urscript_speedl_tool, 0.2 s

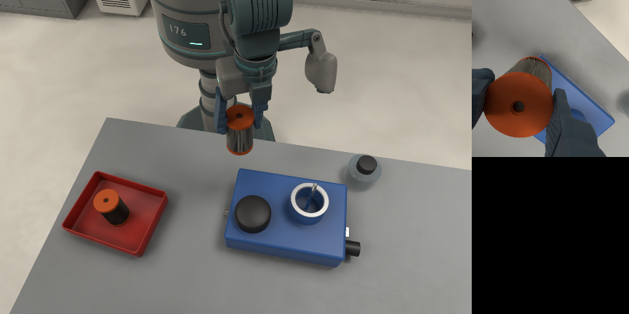R 18 518 401, 0 100 0, 97 0 24, 55. Base. Camera 790, -2 85 52, 100 3 0

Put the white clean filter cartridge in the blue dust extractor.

speedl(in_tool([-0.197, 0.187, -0.034, -0.01, 0.02, -0.36]), a=5)
rq_move(127)
set_base([0.000, 0.000, 0.00])
